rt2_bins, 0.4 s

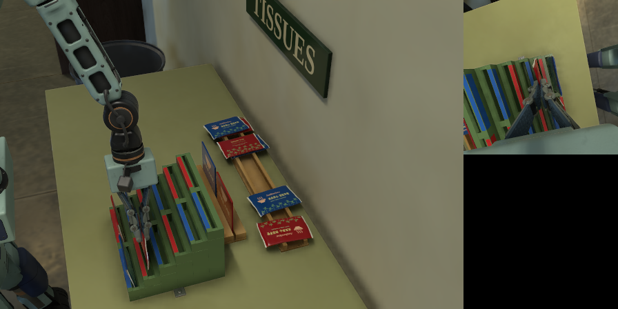R 349 -122 125, 0 -18 -98, -100 0 0, 2. Base. Camera 274 -968 971, 25 75 -61, 95 -32 -1

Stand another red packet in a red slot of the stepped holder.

0 128 135 124 142 128 128 249 128 128 128
